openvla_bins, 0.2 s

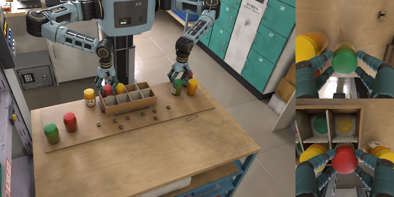R -206 -55 1200, -7 75 66, -93 20 -32, 32, tips 19 -23 130, 19 25 131, -19 24 131, -19 -23 131. L 166 -92 1287, -5 75 66, -93 21 -32, 42, tips 19 29 131, 19 -29 131, -19 -29 131, -19 29 131. Base. Camera 855, 5 -76 -65

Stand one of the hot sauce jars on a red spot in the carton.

128 130 129 128 128 128 38 128 128 128 128 128 128 128 128 128 128 128 128 128 128 128 128 128 128 101 128 128 128 128 128 128 128 128 128 128 128 128 128 128 128
